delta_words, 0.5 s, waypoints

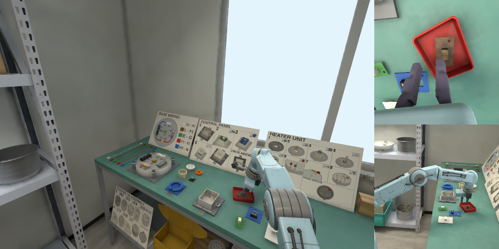R 283 562 695, -25 96 14, 45 -1 89, 24. Base. Camera 1474, 0 31 95, 100 0 0

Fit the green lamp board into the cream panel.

R left 39 near 79 tipaway 1 ccw 51 tipright 10 B500500500
